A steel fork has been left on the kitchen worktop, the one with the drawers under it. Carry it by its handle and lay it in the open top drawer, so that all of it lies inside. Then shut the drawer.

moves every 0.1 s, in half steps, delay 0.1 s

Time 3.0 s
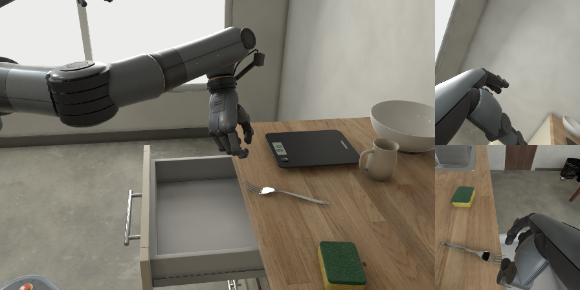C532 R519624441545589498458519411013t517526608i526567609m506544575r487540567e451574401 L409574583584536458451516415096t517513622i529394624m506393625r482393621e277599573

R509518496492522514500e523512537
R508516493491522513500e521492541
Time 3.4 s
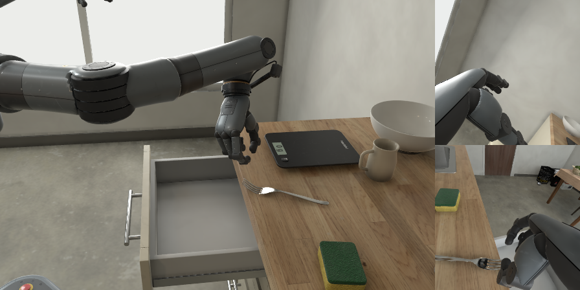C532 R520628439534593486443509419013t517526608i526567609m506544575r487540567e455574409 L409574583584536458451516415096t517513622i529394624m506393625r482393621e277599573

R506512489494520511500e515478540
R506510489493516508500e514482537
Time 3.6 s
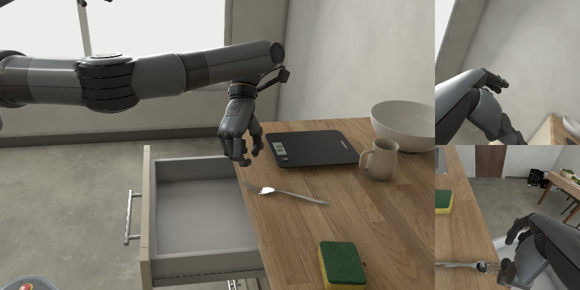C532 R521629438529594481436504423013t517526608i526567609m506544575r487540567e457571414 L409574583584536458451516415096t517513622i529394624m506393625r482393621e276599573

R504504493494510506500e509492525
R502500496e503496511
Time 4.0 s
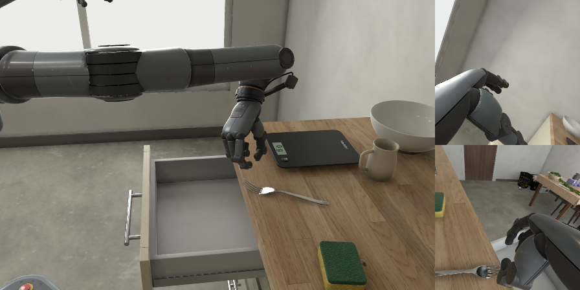C532 R521630437525594478432501426013t517526608i526567609m506544575r487540567e458570417 L409574583584536458450516415096t517513622i529394624m506393625r482393621e277599573

hold
R510506499
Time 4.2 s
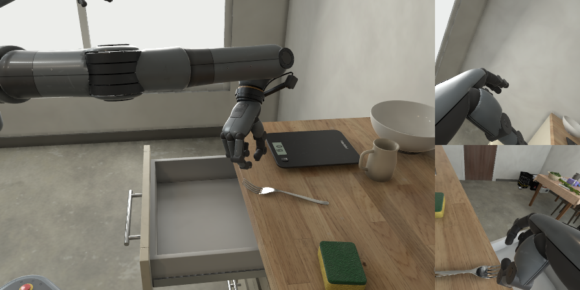C532 R521630437525594478432501426013t517526608i526567609m506544575r487540567e458570417 L409574582584536458450516415096t517513622i529394624m506393625r482393621e277599573

R526514494503498499500
R545526488506498497500
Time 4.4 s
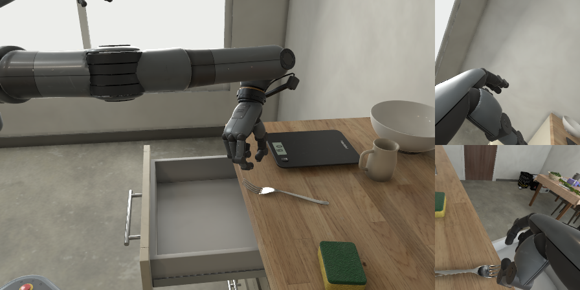C532 R524631437525594479433501426013t517526608i526567609m506544575r487540567e459571419 L409574583584536458450516415096t517513622i529394624m506393625r482393621e277599573

R561536483508496498500
R567544481508496498500
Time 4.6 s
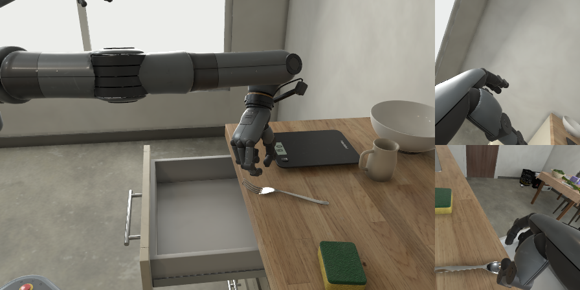C532 R530635435526595482434504425013t517526608i526567609m506544575r487540567e460574422 L409574583584536458450516415096t517513622i529394624m506393625r482393621e277599573

R565546485509496496500
R551546489507496495500
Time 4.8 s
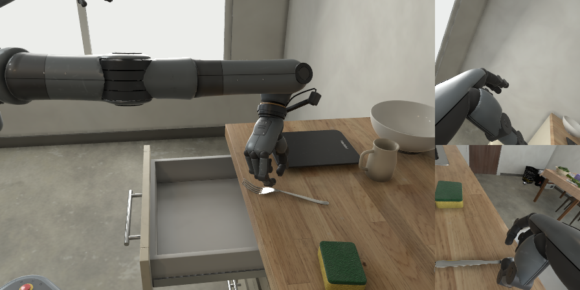C532 R538641433527595486434507425013t517526608i526567609m506544575r487540567e462578428 L409574582584536458451516415096t517513622i529394624m506393625r482393621e277599573

R529544493
R514538496
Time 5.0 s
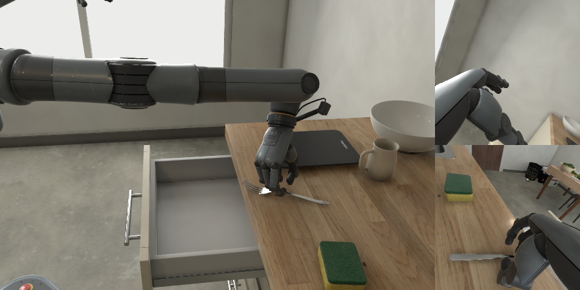C532 R541646433528595487435509425013t517526608i526567609m506544575r487540567e462582433 L409574583584536458451516415096t517513622i529394624m506393625r482393621e277599573

R504532497
R500522500
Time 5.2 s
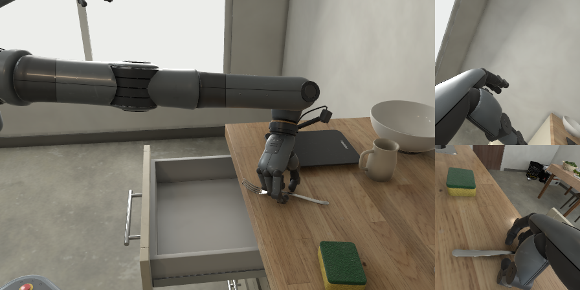C532 R542649432528595487435509425012t517526608i526566608m506543574r487540566e463584434 L409574583584536458451516415096t517513622i529394624m506393625r482393621e277599573

Rr500501500
hold
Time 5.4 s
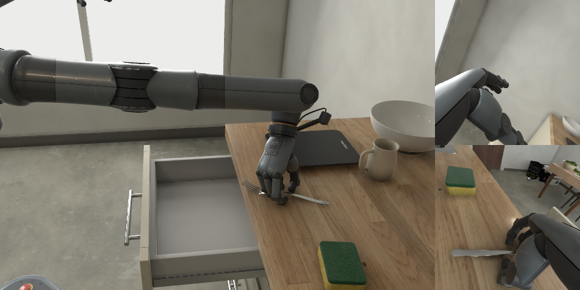C532 R541649432529595487435509425012t518526608i526566608m506543574r487540566e463584434 L408574583584536458451516415096t517513622i529394624m506393625r482393621e277599573

Rm500501502
Ri500502502
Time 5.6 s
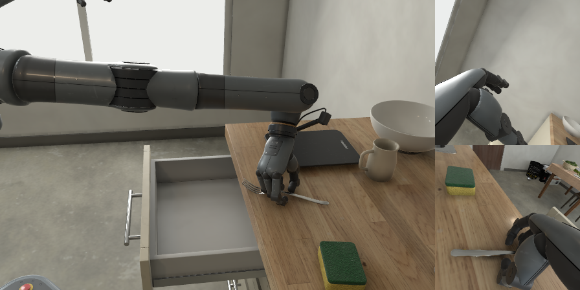C532 R541649432528595487435509425012t518526608i526566608m506543574r487541566e463584434 L408574583584536458450516415096t517513622i529394624m506393625r482393621e277599573

Rr500500501
R504508502t499499500
Rt500505500i500496501
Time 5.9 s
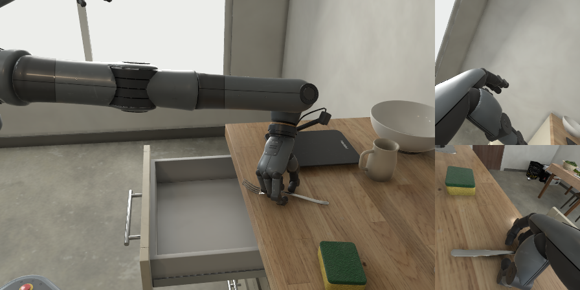C532 R541649432528595487435509425012t517526608i526566608m506544574r487540567e463584435 L408574583584536458450516415096t517513622i529394624m506393625r482393621e277599573

Rm500500501
hold
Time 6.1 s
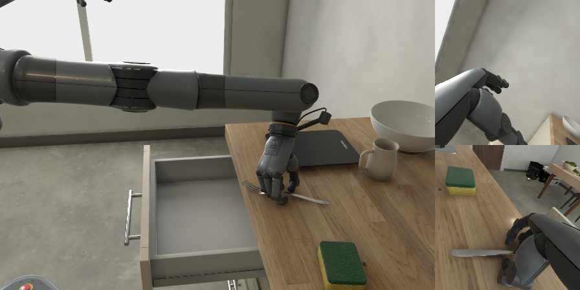C532 R541649432528595487435509425008t517529608i525564609m506544574r487541567e463584434 L408574583584536458450516415096t517513622i529394624m506393625r482393621e277599573

Ri500497500
hold
Ri500500501
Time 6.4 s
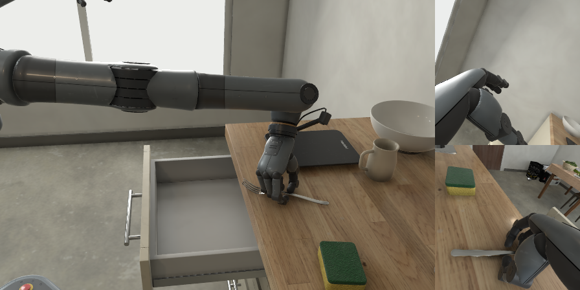C532 R541649432529595487435509425005t518531608i525561608m506543574r487541567e463584434 L408574583584536458450516415096t517513622i529394624m506393625r482393621e277599573

Rt500503498i500495498m500500499r500500498
Rt501509496i499490495m500500497r500500497
Rt502513494i499486493m500500497r500500497
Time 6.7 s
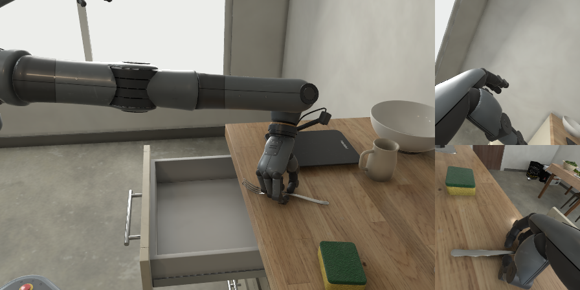C532 R541649432529595487435509424002t518532607i525559607m506544573r487541566e463584434 L408574583584536458450516415096t517513622i529394624m506393625r482393621e277599573

Rm500500497r500500497
Rt501512495i499492497m500500497r500500497
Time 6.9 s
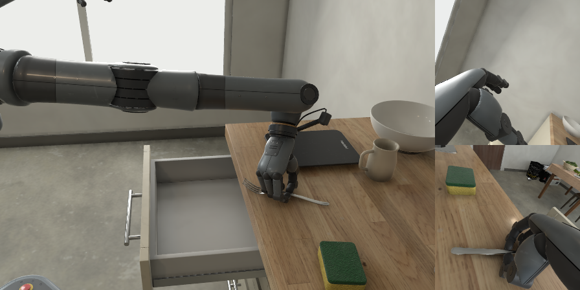C532 R541649432528595487435509424000t518536605i525553605m506544571r487541565e463584434 L408574583584536458450516415096t517513622i529394624m506393625r482393621e277599573

Rt502512495m500500497r500500497
R501496503t502512495i499491496m500500497r500500497
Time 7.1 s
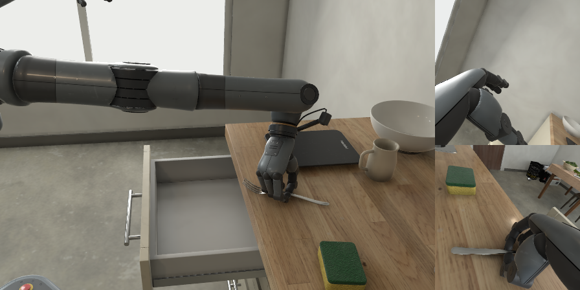C532 R542649432528595487435509424000t517536606i525553605m506544569r487541563e463584434 L408574583584536458450516415096t517513622i529394624m506393625r482393621e277599573

R501480503t503512495i499490496m500500497r500500497
R496458503t502510496i499490495m500500497r500500497
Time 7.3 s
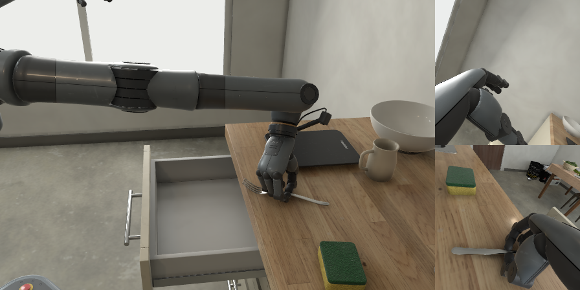C532 R542648432528595487435509424000t517538605i525554607m506544567r487541561e463583434 L409574583584536458450516415096t517513622i529394624m506393625r482393621e277599573

R486436504t502504499i499493496m500500497
R482434504t503500500i500498498m500501498r500501497
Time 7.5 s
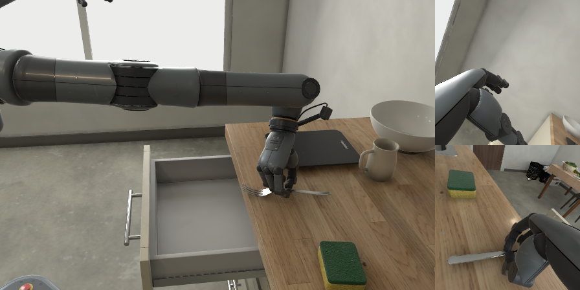C532 R541643433529595487435509424000t516539605i524552607m506544565r487541559e462579430 L409574583584536458450516415096t517513622i529394624m506393625r482393621e277599573

R484442505502500501500t502499501i500500499m500501500r500501499
R491462504m500500503r500500501
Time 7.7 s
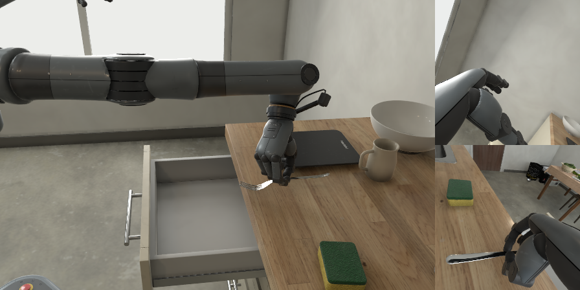C532 R539635433529595487435509424000t516538606i524552607m506544564r487542558e461575427 L409574583584536458450516415096t517513622i529394624m506393625r482393621e277599573

R496484503t501502500i500498500m500500504r500500503
R499498502m500499504r500499503
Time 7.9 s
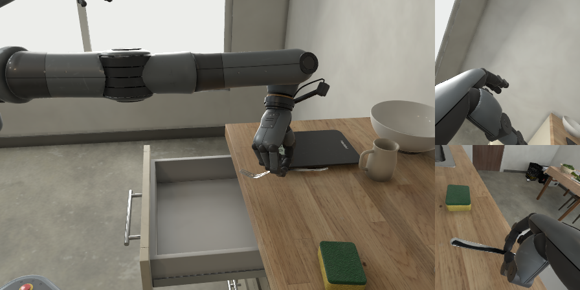C532 R538632434528595488435510424000t517538607i525553607m506544566r487542559e461574426 L409574582584536458450516415096t517513622i529394624m506393625r482393621e277599573

hold
Rt500503499i500497499m500500502r500500502
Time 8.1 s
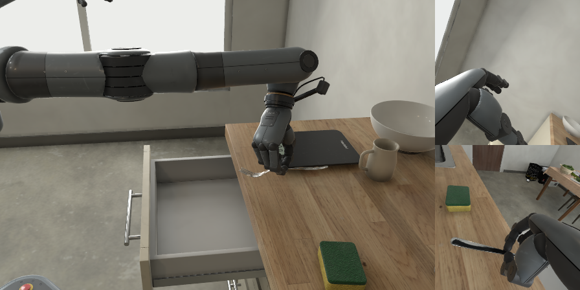C532 R538632434528595488435509424000t517538607i524552608m506544568r487541561e461574426 L409574583584536458450516415096t517513622i529394624m506393625r482393621e277599573

R495500502500496500500
R486502504500486500500m500500501r500500501
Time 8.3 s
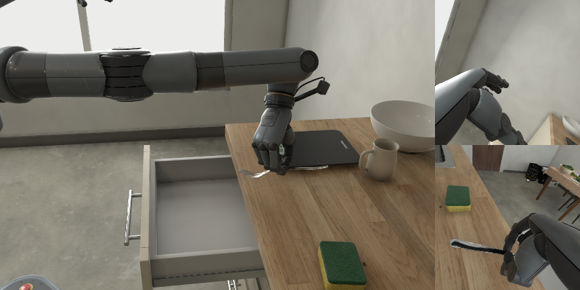C532 R538632434528595488436509424000t517538607i524552608m506544569r487541562e461574426 L409574583584536458450516415096t517513622i529394624m506393625r482393621e277599573

R477502506500478500500t501504499m500500501
R467502507500470500500
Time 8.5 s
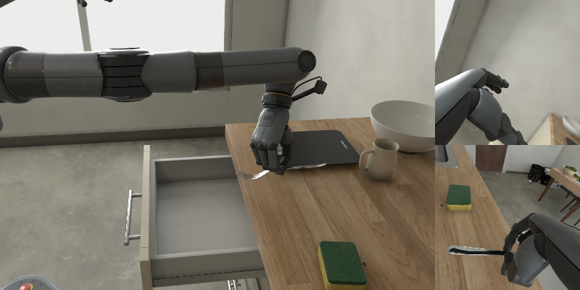C532 R536632435529595490441509420000t516538607i524552608m506544570r487541562e460572421 L409574583584536458450516415096t517513622i529394624m506393625r482393621e277599573

R461502509502466501500
R459502508502464501500
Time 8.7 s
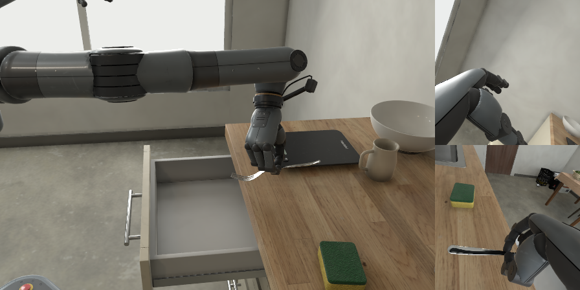C532 R533632436531595493451509413000t516538607i524552609m506544570r487541562e457569414 L409574583584536458450516415096t517513622i529394624m506393625r482393621e277599573

R461502509502464501500
R461504509501464503500
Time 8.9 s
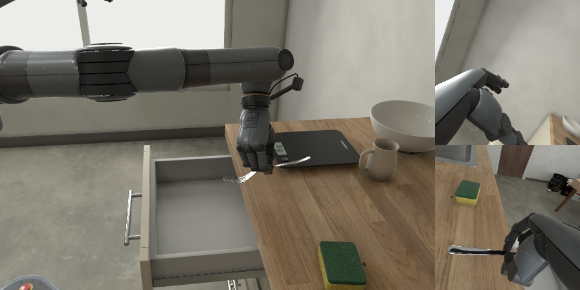C532 R528633437531595498464510407000t517538607i524552609m506544570r487541562e454566409 L409574583584536458450516415096t517513622i529394624m506393625r482393621e277599573

R463504510499464502500
R463504510500464500500
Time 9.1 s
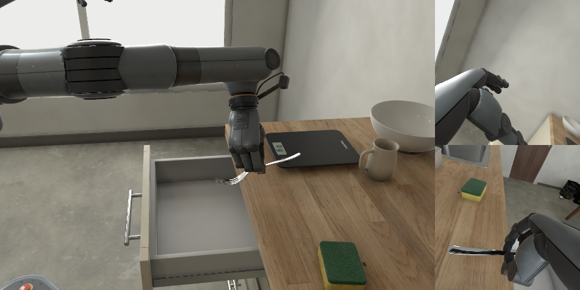C532 R524633438531595503477510403000t517538607i524552609m506544570r487541562e451563405 L409574583584536458450516415096t517513622i529394624m506393625r482393621e277599573

R463502510502464501500
R461502509501464503500
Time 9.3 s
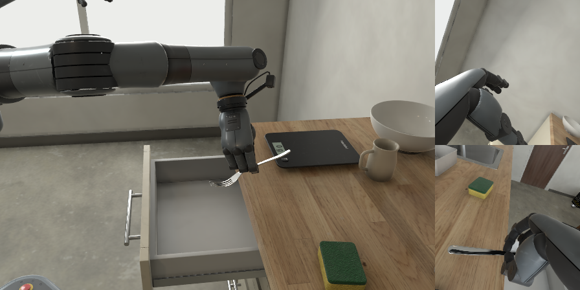C532 R520634439531595507491510401000t517538607i524552609m506544570r487541562e447560401 L409574583584536458450516415096t517513622i529394624m506393625r482393621e277599573

R461502509501464503500
R463502510502464501500
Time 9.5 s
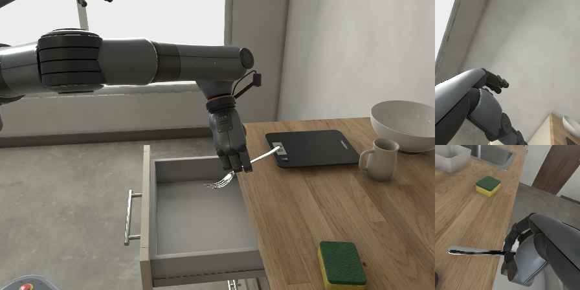C532 R516634440529595511505510401000t517538607i524552609m506544570r487541562e444557398 L409574583584536458450516415096t517513622i529394624m506393625r482393621e277599573

R463504510500464500500
R463506510500464500500
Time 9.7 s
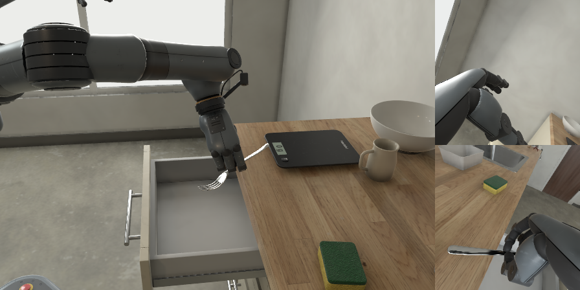C532 R511634441527595516519511402000t517538607i524552609m506544570r487541562e440555395 L409574583584536458450516415096t517513622i529394624m506393625r482393621e277599573

R463510510502464501500
R463512510501464503500
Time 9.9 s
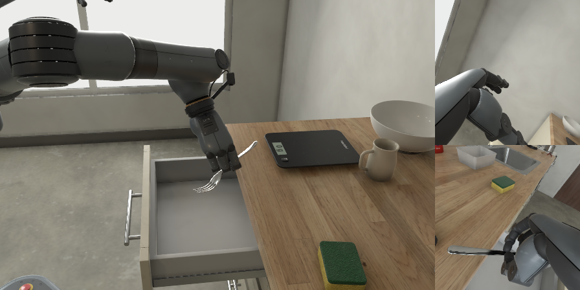C532 R507635443524595519533510406000t517538607i524552609m506544570r487541562e436552393 L409574583584536458450516415096t517513622i529394624m506393625r482393621e277599573

R463518510500464500500t500503498
R465526511500464500500
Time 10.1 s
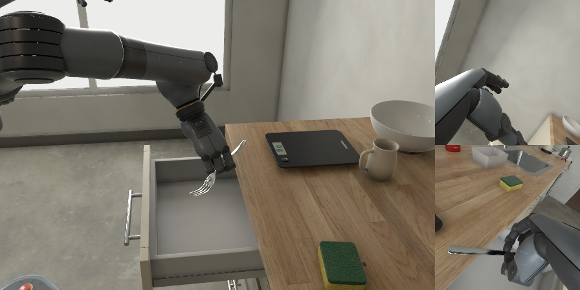C532 R503637444521595522546511412000t517538607i524552609m506544570r487541562e433550391 L409574583584536458450516415096t517513622i529394624m506393625r482393621e277599573

R465542511502464501500e483496489
R468562508502468501500e498504495
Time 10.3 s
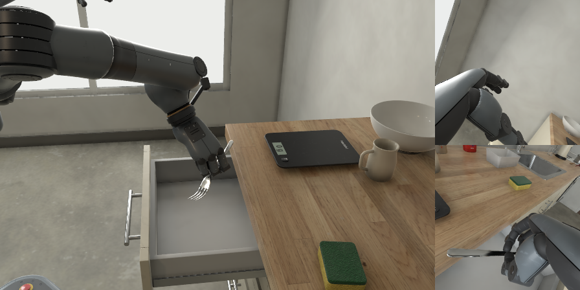C532 R499640445518595525558510419000t516539607i524552609m506544570r487541562e431550390 L409574583584536458450516415096t517513622i529394624m506393625r482393621e277599573

R477580506500476500500m500500499e519512508
R487592502500488500500r500500499
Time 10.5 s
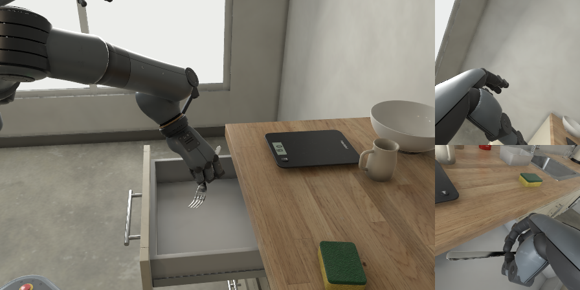C532 R496648446515595527566511426000t516539607i524552609m506544570r487541562e433551390 L409574582584536458450516415096t517513622i529394624m506393625r482393621e277599573

R495596502500496500500
R500594500500498500500
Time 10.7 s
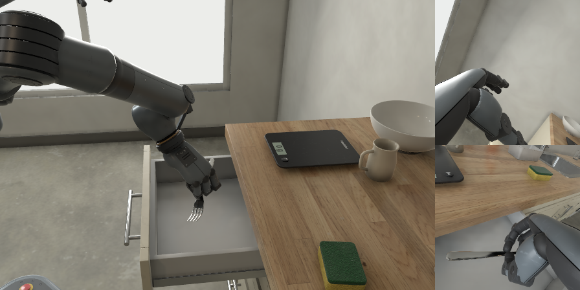C532 R495659446514595528569511428000t516539607i524552609m506544570r487541562e438555393 L409574582584536458450516415096t517513622i529394624m506393625r482393621e277599573

R500588500m500500501r500500501
R498576499
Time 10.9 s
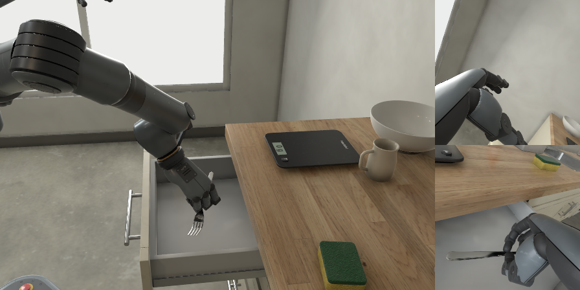C532 R495669446513595528570511429000t516539607i524552609m506544569r487541561e444559397 L409574583584536458451516415096t517513622i529394624m506393625r482393621e277599573

R498558499
R500544500
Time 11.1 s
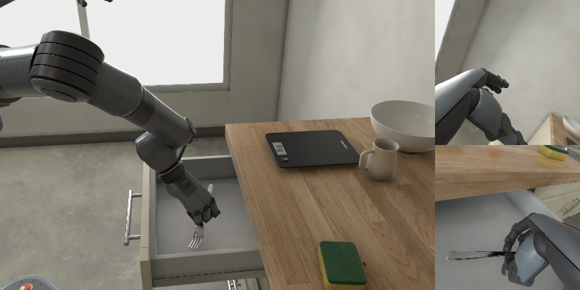C532 R494677446513595528570511429000t516539607i524552609m506544570r487541562e447563399 L409574583584536458451516415096t517513622i529394624m506393625r482393621e277599573

R500534500
R498532499
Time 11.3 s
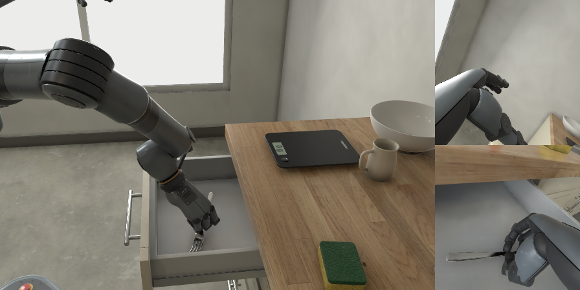C532 R495682446513595528569511429000t515539607i524552609m506544570r487541563e449566400 L409574583584536458450516415096t517513622i529394624m506393625r482393621e277599573

R498524499t501502499i500498499
R501512498t501500500i500499500
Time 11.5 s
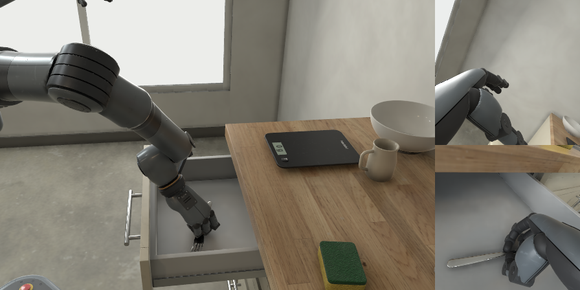C532 R494685446514595528569511429000t515538606i524552609m506544570r487541563e450567401 L409574583584536458450516415096t517513622i529394624m506393625r482393621e277599573

Rt501499500i500501500
R500508500i500502500
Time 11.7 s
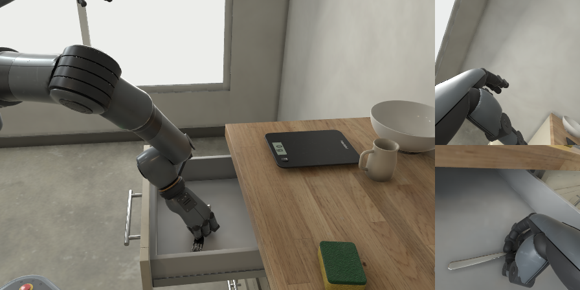C532 R494685446514595528569511429000t515538606i524552608m506544570r487541563e450568401 L408574583584536458451516415096t517513622i529394624m506393625r482393621e277599573

R500508500t500498501i500503501
Rt500497501i500504501
